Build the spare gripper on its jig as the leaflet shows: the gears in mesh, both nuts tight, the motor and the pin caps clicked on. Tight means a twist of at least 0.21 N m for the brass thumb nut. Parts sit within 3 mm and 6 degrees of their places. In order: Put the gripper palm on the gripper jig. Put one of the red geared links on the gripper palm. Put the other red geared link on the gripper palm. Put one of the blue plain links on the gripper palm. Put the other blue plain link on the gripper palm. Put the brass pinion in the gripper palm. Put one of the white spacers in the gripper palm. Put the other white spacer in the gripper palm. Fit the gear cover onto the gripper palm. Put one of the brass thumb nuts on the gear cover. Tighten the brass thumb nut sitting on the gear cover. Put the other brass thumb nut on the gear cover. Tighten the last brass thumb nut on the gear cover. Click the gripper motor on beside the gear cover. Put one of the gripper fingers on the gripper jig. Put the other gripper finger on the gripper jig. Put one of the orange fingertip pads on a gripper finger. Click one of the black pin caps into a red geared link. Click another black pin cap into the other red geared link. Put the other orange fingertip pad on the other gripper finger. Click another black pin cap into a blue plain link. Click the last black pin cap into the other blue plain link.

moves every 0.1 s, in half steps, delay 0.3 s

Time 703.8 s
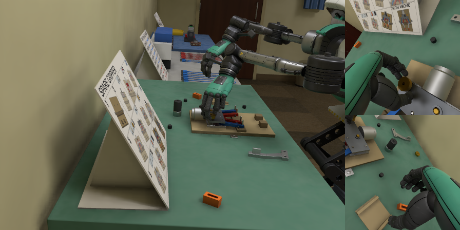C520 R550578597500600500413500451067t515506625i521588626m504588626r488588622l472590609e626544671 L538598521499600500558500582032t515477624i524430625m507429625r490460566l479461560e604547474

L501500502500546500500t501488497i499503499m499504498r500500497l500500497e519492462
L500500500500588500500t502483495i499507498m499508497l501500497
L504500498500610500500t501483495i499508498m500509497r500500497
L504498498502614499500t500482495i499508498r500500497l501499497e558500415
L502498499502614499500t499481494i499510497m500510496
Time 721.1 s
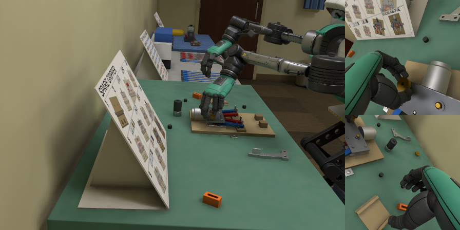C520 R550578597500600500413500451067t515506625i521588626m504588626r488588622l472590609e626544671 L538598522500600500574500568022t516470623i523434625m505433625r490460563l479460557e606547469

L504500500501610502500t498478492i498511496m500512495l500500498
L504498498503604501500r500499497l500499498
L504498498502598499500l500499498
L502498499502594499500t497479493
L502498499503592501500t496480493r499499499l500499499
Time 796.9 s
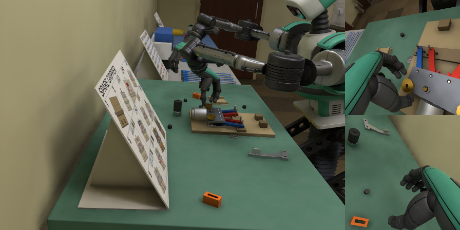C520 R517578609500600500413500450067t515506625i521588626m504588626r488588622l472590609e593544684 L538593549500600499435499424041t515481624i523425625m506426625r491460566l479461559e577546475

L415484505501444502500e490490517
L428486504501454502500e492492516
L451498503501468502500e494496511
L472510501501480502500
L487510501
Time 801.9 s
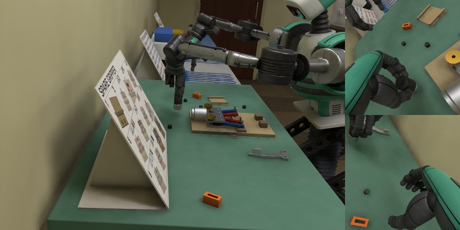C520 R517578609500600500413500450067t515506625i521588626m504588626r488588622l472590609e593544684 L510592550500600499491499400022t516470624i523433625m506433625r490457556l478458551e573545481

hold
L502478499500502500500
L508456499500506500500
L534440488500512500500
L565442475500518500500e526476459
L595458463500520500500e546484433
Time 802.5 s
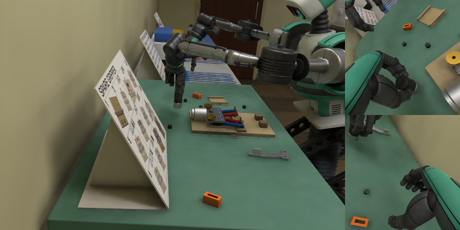C520 R517578609500600500413500450067t515506625i521588626m504588626r488588622l472590609e593544684 L510590550501600499490499400022t516470624i523433625m506433625r490457556l478458551e573544481

L610482458502522499500e557498424
L604506459501520497500e558508430
L586520466501518497500
L552532480499514498500
L525534492499508498500
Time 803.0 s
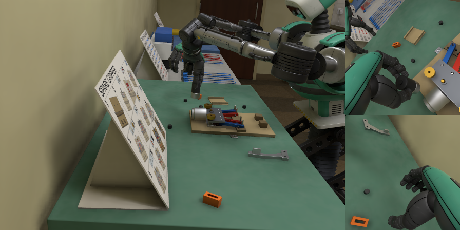C520 R517578609500600500413500450067t515506625i521588626m504588626r488588622l472590609e593544684 L528579544499600500475500403022t516470624i523433625m506433625r490457556l478458551e582540469

L508524499
hold
hold
hold
L498504501
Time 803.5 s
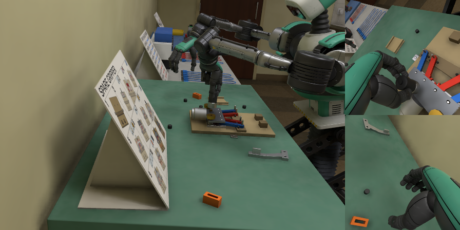C520 R517578610500600500413500450067t515506625i521588626m504588626r488588622l472590609e593544684 L540585539500600500466500406022t516470624i523433625m506433625r490457556l478458551e589544461

L498510501501500497500
L498510501
L500508500t501475491
L500506500
L502504499
L500502500
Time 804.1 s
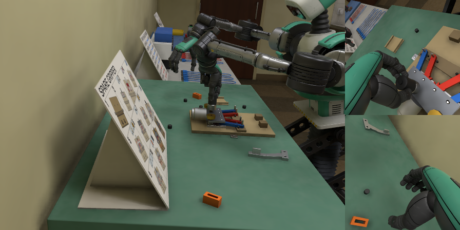C520 R517578609500600500413500450067t515506625i521588626m504588626r488588622l472590609e593544684 L540587539502600500466501406022t516470624i523433625m506433625r490457556l478458551e588544462

L500502500
hold
L502500499
L503498501
hold
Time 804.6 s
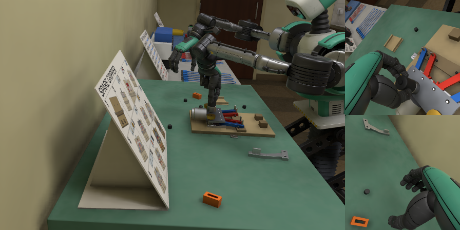C520 R517578609500600500413500450067t515506625i521588626m504588626r488588622l472590609e593544684 L540589539502600500466501406022t515470624i523434625m506433625r490457556l478458551e588545462

L499498503
hold
L500500500
L502500499
hold
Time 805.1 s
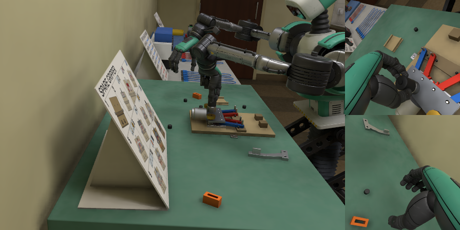C520 R517578609500600500413500450067t515506625i521588626m504588626r488588622l472590609e593544684 L540589539502600500466501406022t515470624i523434625m506433625r490457556l478458551e588545462

hold
L502500499
L502504499
L500506500
L500506500
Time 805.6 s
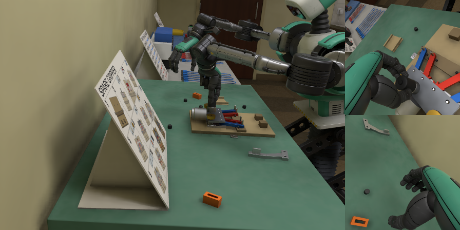C520 R517578609500600500413500450067t515506625i521588626m504588626r488588622l472590609e593544684 L540589539502600500466501406022t515470624i523434625m506433625r490457556l478458551e588545462

L500508500
L500510500
hold
hold
L500504500
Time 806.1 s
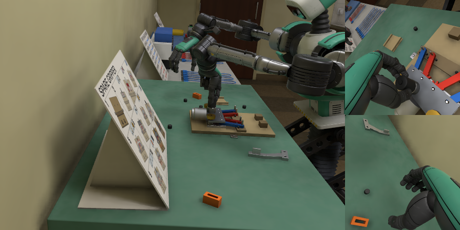C520 R517578609500600500413500450067t515506625i521588626m504588626r488588622l472590609e593544684 L540590539501600501466501406022t515470624i523434625m506433625r490457556l478458551e589546461

L500500500
L500496500
L500492500
L500492500
hold
L500492500501500502500
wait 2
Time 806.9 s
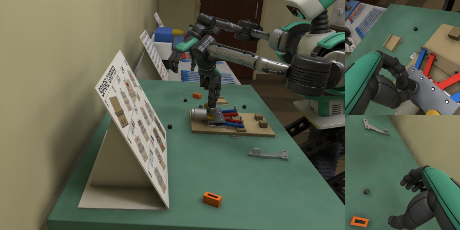C520 R517578609500600500413500450067t515506625i521588626m504588626r488588622l472590609e593544684 L540590539502600500466501406022t515470624i523434625m506433625r490457556l478458551e588546461

L501498502t501481494i499510497m500510496
L501502502t500493498i500503499m500504499
Lt500501500i500499500m500499500
Lt500501500i500499500
Lt500501500i499498500m500498500
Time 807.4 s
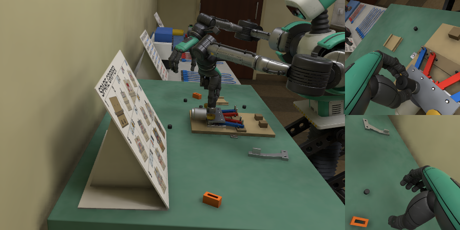C520 R517578609500600500413500450067t515506625i521588626m504588626r488588622l472590609e593544684 L540590539501600501466501406022t515470624i524434625m506433625r490457556l478458551e589546461

L502500499t500502500i499498500m500498500
Lt499507500i500494500m500494500r500501501l500501501
Lt499509500i500493500r500501502
L500498500t500506500i500496500r500502506l501502505
Lr500501504l500501504
L500494500r500503504l501501506
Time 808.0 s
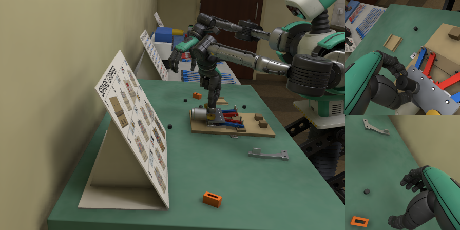C520 R517578609500600500413500450067t515506625i521588626m504588626r488588622l472590609e593544684 L540590539501600501466501406031t515475624i523429625m506429625r490457556l478458551e589546461

L500490500r500502503e502490499
L502474499r500501503l501501503e499482503
L500458500500498500500
L493450499500482500500r500499501l500500501
L480454500500462500500r500499501
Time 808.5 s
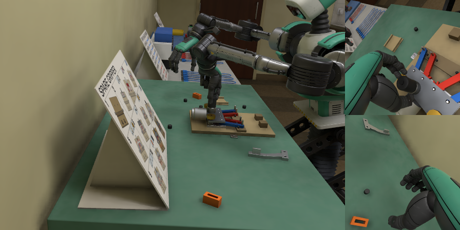C520 R517578609500600500413500450067t515506625i521588626m504588626r488588622l472590609e593544684 L540589539501600501466501406040t515481624i523425625m506426625r490461563l479460558e589545461

L464466498500446500500r500499501
L449478497498438501500r500499501
L440488497498434501500r500500501e506484498
L436494498500432500500e503480501
L438496498500432500500
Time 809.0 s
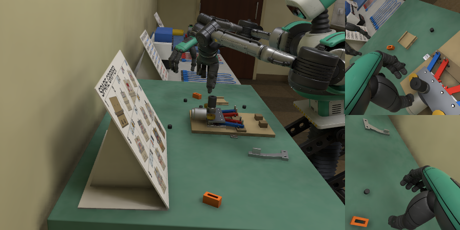C520 R517578609500600500413500450067t515506625i521588626m504588626r488588622l472590609e593543684 L536578539501600501489501401041t515481624i523425625m506426625r490460565l479461559e591541460

L438498498501432502500
L438500498499434503500
L438500498499434503500
L436500498499434503500e483472522
L436500498498432501500
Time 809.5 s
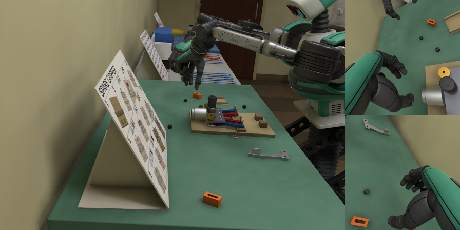C520 R517578610500600500413500450067t515506625i521588626m504588626r488588622l472590609e594543684 L520576538501600500548500412041t515481624i523425625m506426625r490460566l479461559e591537461

L438500498498432501500
L438500498499432503500
L438502498499432503500
L438506498498432501500e462480559
L438514498498434501500e461482566
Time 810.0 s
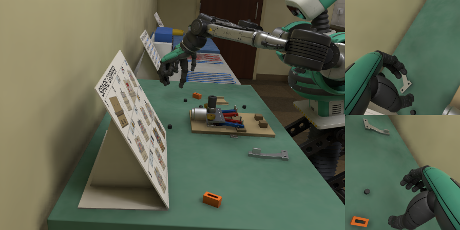C520 R517578609500600500413500450067t515506625i521588626m504588626r488588622l472590609e593544684 L503576537501600500589499455040t515481624i523425625m506426625r490460566l479461559e586531467

L443524498498434501500e461492573
L452538499498432501500e460506575
L461546499498432501500e463514576
L471552499498434501500e466522575
L482558499498436501500e470528573
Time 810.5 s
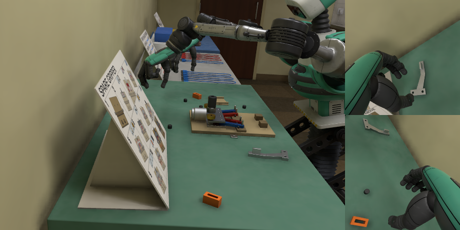C520 R517578610500600500413500450067t515506625i521588626m504588626r488588622l472590609e594543684 L487579536501600501599499513040t515481624i523425625m506426625r490460566l479461559e576527483

L492552501498444501500e478524566
L498544501498454501500
L500536500498468501500
L500526500498482501500
L502516499500492500500
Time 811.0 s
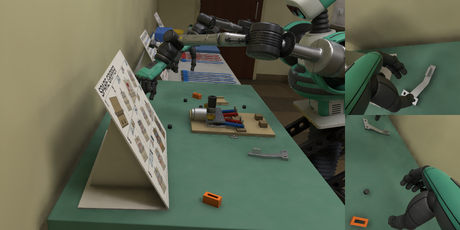C520 R517578610500600500413500450067t515506625i521588626m504588626r488588622l472590609e594543684 L480592536500600500576500565040t515481624i523425625m506426625r490460566l479461559e568532501

hold
hold
hold
L499514503t500495500i501504500m500505500
L497526503
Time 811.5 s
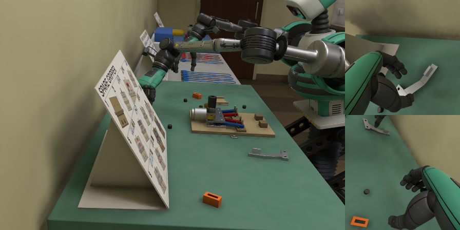C520 R517578609500600500413500450067t515506625i521588626m504588626r488588622l472590609e593544684 L480598536499600500564500577040t515481624i523425625m506426625r490460566l479461559e566536506

L499536503i500504500
L498536501t500497499m500502499
L500532500t500489498i499505499m500505498r500499498l500500498
L500520500t500499500i500501500m500501500r500499500l501500500
L502510499t500494499i500503499m500503499r500500499l500500499
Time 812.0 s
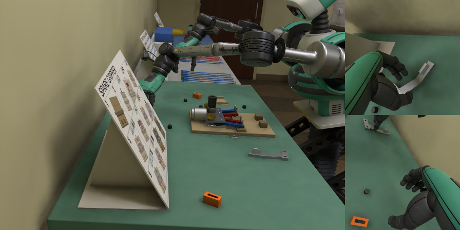C520 R517578610500600500413500450067t515506625i521588626m504588626r488588622l472590609e593544684 L480604537500600500564500577031t515476624i524429625m506430625r490460566l479461559e566539507

Lt500506501i500498501m500497501r500500501l500500501
hold
Lt499507501i500498501
Lt500499500i500501500m500502500
Lt500496500i500505500m500505500
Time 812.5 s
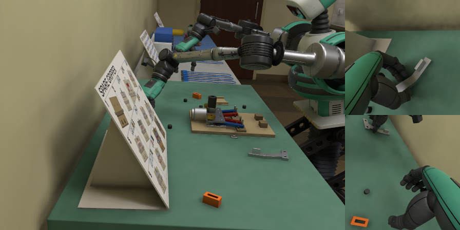C520 R517578610500600500413500450067t515506625i521588626m504588626r488588622l472590609e593544684 L480608537500600500564500577025t515472624i523432625m506432625r490460565l479461559e565541508

hold
L500500500t500496500i500505500m500504500
Lt500497500i500505500m500505500
Lt500497500i500505500
Lt500497500i500505500m500505500
Lt500501500i500506500m501500500
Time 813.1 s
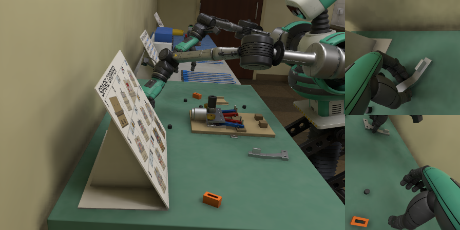C520 R517578609500600500413500450067t515506625i521588626m504588626r488588622l472590609e593544684 L480607536499600500564500577021t515472624i523436625m506436625r490459566l479461559e565541508

Lt500498499i500502499m500501499
Lt500493498i500503498m500503498r500500499l500500499
Lt501487497i499504498m500505498r500500497l501500497
L500494500t501487496i499505498m500505498
L500488500t501488497i499506498r500500497
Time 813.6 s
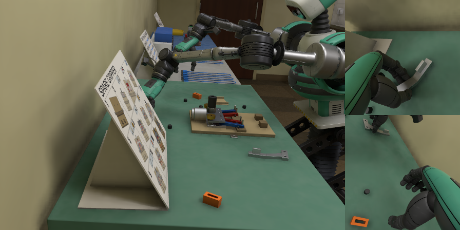C520 R517578609500600500413500450067t515506625i521588626m504588626r488588622l472590609e593544684 L480607536499600500564500577016t515471624i524441626m506439625r490459566l479461559e565541508

L500476500m499506498r500500497l501500498
L500468500l500500498
L502464499r500500497l500500498
L502470499l500500498
L500482500r500499497l500499498
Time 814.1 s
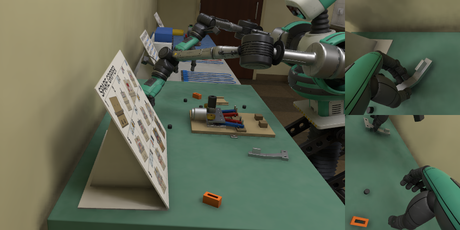C520 R517578609500600500413500450067t515506625i521588626m504588626r488588622l472590609e593544684 L480605537500600500564500577013t515468624i524440625m506440625r490460562l479461556e566540508

hold
hold
Lr499499498l500499498
L502496499498502501500
L505486502498508501500e503484492
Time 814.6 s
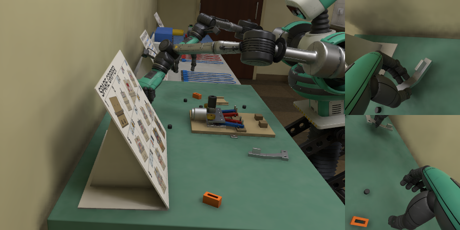C520 R517578610500600500413500450067t515506625i521588626m504588626r488588622l472590609e593544684 L480600537500600500564500577013t515469624i524440625m506440625r491459558l479460553e566538507

L509476507500518500500e507476480
L522474517500536500500e514470455
L537478526500552500500e519470438
L549484534500564500500e525474429
L552482537502570499500
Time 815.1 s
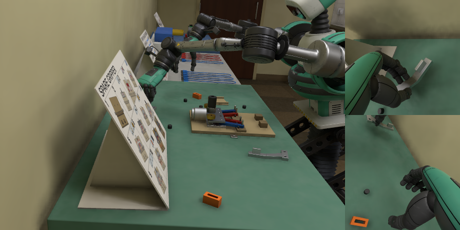C520 R517578610500600500413500450067t515506625i521588626m504588626r488588622l472590609e593544684 L481597538500600499571501570013t515469624i524440625m506440625r490458556l478459551e567535505

L553486539502572499500
L554488540500570500500
L554488540500570500500e525496451
L554486540502572499500e522498458
L553486539502572499500e521504461
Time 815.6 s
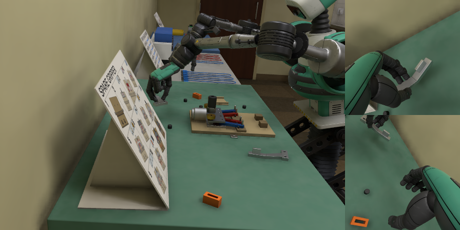C520 R517578609500600500413500450067t515506625i521588626m504588626r488588622l472590609e594543684 L494593547499600500598501518013t515469624i524440625m506440625r490458556l478459551e572530488

L553488539502572499500e517510467
L553488539502572499500e512512476
L554488540502572499500e508514482
L554488540500572500500
L551486539500572500500
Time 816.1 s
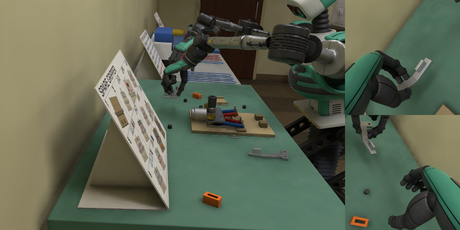C520 R517578609500600500413500450067t515506625i521588626m504588626r488588622l472590609e594543684 L508590558499600500590501455013t515469624i524440625m506440625r490458556l478459551e578530478

L551488539502572499500
L554488540502572499500
L554488540502572499500e482524520
L552488541502572499500e478520531
L552488541501572497500e478520535
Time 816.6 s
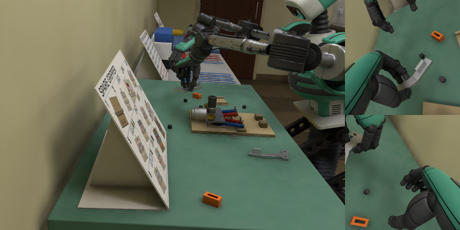C520 R517578609500600500413500450067t515506625i521588626m504588626r488588622l472590609e593544684 L522587568499600500544501410013t515469624i524440625m506440625r490458556l478459551e578535475

L551490539499570498500e475520543
L547492535500560500500e475516545
L538496529502550499500e481512538
L526502520502536499500
L515508511500522500500
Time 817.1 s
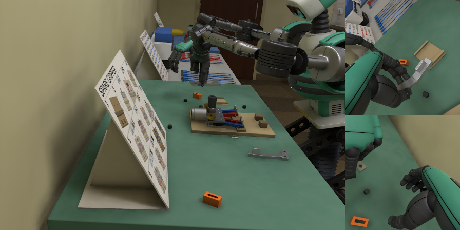C520 R517578610500600500413500450067t515506625i521588626m504588626r488588622l472590609e593543684 L535584578499600501482501402013t515469624i524440625m506440625r490458556l478459551e573540483

L509508505
L503504501499502498500
L500500500
hold
hold
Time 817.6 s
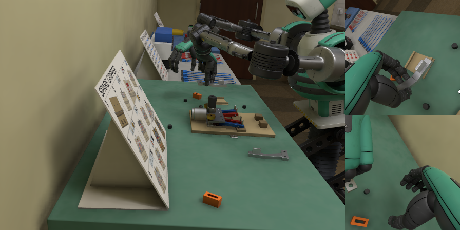C520 R517578609500600500413500450067t515506625i521588626m504588626r488588622l472590609e593544684 L540585582499600501460501408013t515469624i524440625m506440625r490458556l478459551e570543489

hold
B498502500
B493508500
B485517500
B478525500
B472532500
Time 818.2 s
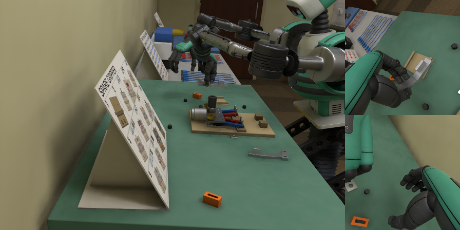C520 R517578609500600500413500450067t515506625i521588626m504588626r488588622l472590609e594544683 L540586582500600501460501408013t515469624i524440625m506440625r490458556l478459551e570543489

Lm500507497r500499500l500499500 B467537500
B464540499
B464541499
B465540500
B468536500
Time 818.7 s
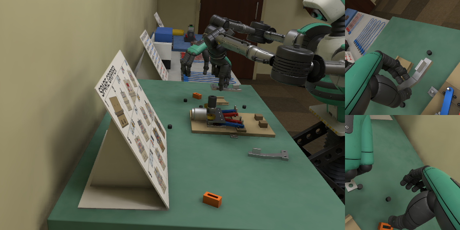C520 R531578593500600500413500450067t515506625i521588626m504588626r488588622l472590609e606544670 L554586566500600501460501408013t515469624i524440625m506440625r490458556l478458551e582543476

B473530500
B480522500
B488514500
hold
hold
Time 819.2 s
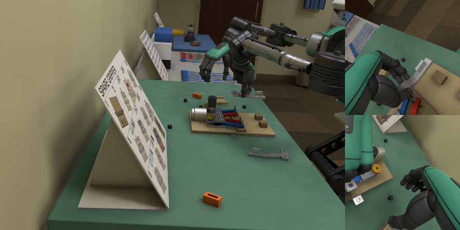C520 R548578574500600500413500451067t515506625i521588626m504588626r488588622l472590609e623544650 L571585547500600502460501408013t515469624i524440625m506440625r490457556l478458551e599543456

hold
hold
hold
hold
hold
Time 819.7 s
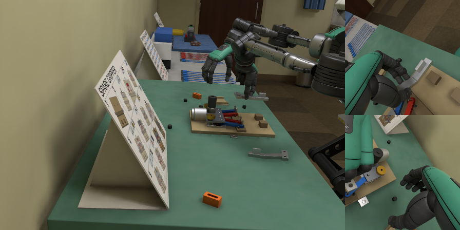C520 R549578573500600500413500451067t515506625i521588626m504588626r488588622l472590609e626544647 L572586546500600501460501408013t515469624i524440625m506440625r490457556l478458551e602543453

hold
hold
L502498499
hold
Rt500499500i500501500
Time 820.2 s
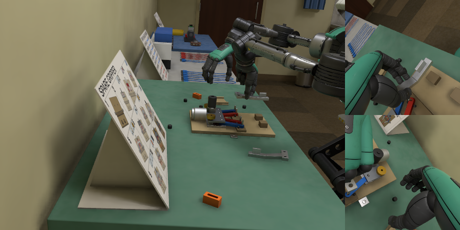C520 R549578573500600500413500451067t515506625i521588626m504588626r488588622l472590609e626544647 L572586545500600501460501408013t515469624i524440625m506440625r490457556l478458551e602543453

Rt500495501i501507501m500504500r500491499l500496501
Rt500488500i502513500m501511500r500470487l503475501
Rt500485499i502514499m502516500r502455464l507453485
Rt500488498i502510498m502514499r502464451l506455462
Rt500493498l502476452
Rl500497469
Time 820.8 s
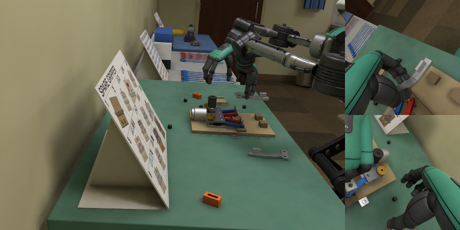C520 R549578573500600500413500451084t515497625i522598626m504595626r488566614l474574611e626544647 L572585545500600501460501408013t515469624i524440625m506440625r490457556l478458551e602543453

Rl501502487
Ri500503499r501500498l500501497
Rr501500498
Rr500500498l500500499
Rr500501497
Rt500510502i500495501m500495501 L500506500
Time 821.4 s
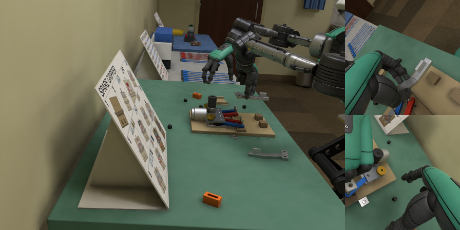C520 R549578573500600500413500451096t515488623i523603625m506606625r490539570l479539561e626544647 L572585545500600501460501408013t515469624i524440625m506440625r490457556l478458551e602543453

Rt500516502i500490501m500489501 L499522503
Rt500516501i500489500m500488500 L500536504498500501500
Rt500511500m500489500 L499540503
Rt500510500i500493499m500489500 L501532502
Rt500513500i500489500m500488500 L500516500
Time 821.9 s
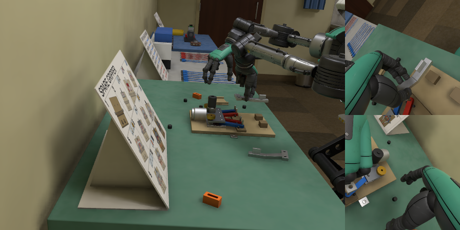C520 R549578573500600500413500451082t515499625i523596627m506598626r490540566l479539560e626544647 L572589546500600501460501408013t515469624i524440625m506440625r490457556l478458551e602544453

Rt500513500i500488500m500488500
Rt500510500i500489500m500488500 L500498500
Rt500508500i500488500m500488500
Rt500501499i500498499m500498499l500500499
Rt501513497i500493499m500494498r500500498l500500498
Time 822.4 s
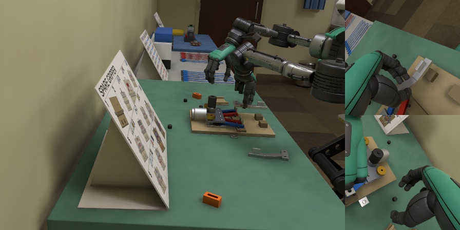C520 R549578573500600500413500451047t515518625i523580626m506580626r490540566l479539560e626544647 L572594546500600500460500408013t515469624i524440625m506440625r490457556l478458551e601547453

Rt500502500i500497500m500497500r499500500l501500500
Rt500508499i500495500m500494499r500500499l501500499
Rt499495502i500501501m500501501r500500501l500500501
Rt500497500i501500500m500501500 L500500500
Rt500496501 L502504499498500501500
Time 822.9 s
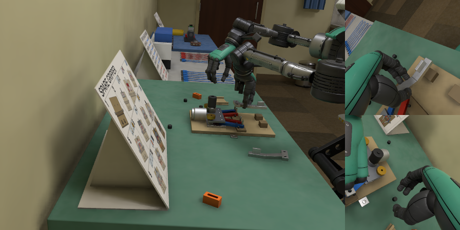C520 R549578573500600500413500451028t516527624i523570625m506570625r490540565l479539559e626544647 L572594546500600500460500408013t515469624i524440625m506440625r490457556l478458551e601547454

Ri500499500 L502508499
L500508500498498501500
L500508500
L500504500
L499502498
hold
